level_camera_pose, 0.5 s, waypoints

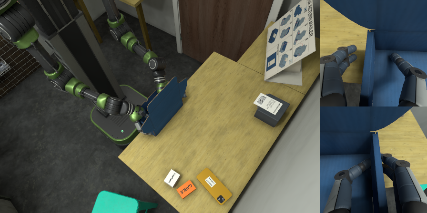R -201 1067 478, 51 62 -59, -65 -17 -74, 3, tips 0 -11 142, 12 10 147, -12 8 145. L -48 1067 647, 63 65 -43, -64 11 -76, 76, tips 0 47 146, 12 -45 147, -12 -46 147. Base. Camera 1913, -12 86 50, 99 14 0
R450767370551562441435483426003t500500500i500500500m500500500 L488767412563565457436511424076t500500500i500500500m500500500 B500500500

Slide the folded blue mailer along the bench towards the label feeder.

R449767369554560442436485425000t500519489i500483492m500483492 L487768412563566458436512424077 B557533499
